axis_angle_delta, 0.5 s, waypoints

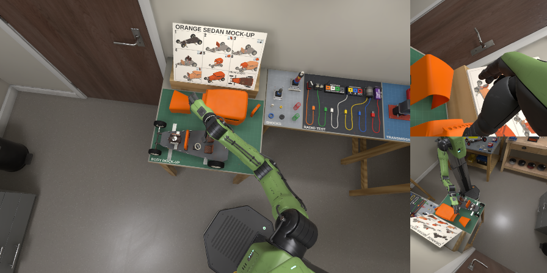R 636 -431 1036, 26 -48 -84, 94 -6 33, 96, tips 15 -12 123, 22 104 125, 4 106 125, -13 107 121. Base. Camera 346 -60 2220, 15 -21 -97, -82 -57 0

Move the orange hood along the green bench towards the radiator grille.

position: -0.2 0.0 0.1; rotation: -0.33 -0.88 -0.35 0.2; gripper: 9.6; thumb: 0.0 0.0 0.0; index: 0.0 0.2 0.0; middle: 0.0 -0.1 0.0; ring: 0.0 -0.1 0.0
base: 4.5 0.0 -0.3
